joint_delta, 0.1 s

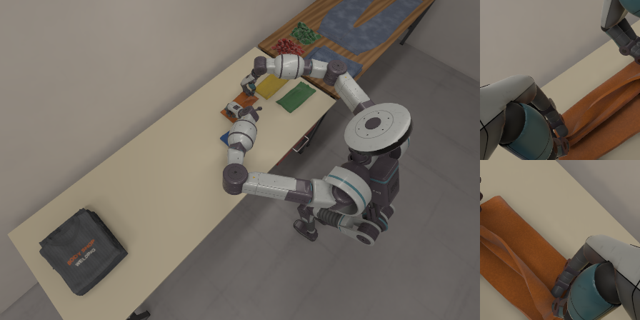R joints 123 30 -88 71 81 -74 27, 909 -128 849, -33 -8 -94, 91 25 -34, 0, tips 21 49 151, 30 69 154, 6 68 153. L joints 128 39 -104 102 37 -59 81, 884 85 843, 25 -1 -97, -97 5 -25, 0, tips 23 -50 152, 29 -71 154, 6 -70 153. Torso joints 306. Base. Camera 218 776 2178, 28 -33 -90, -73 -68 2

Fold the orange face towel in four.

R499500500501501499500500t501506498i500495498 L500500499501499500501499t500494498i500506498m500501499 B500500500
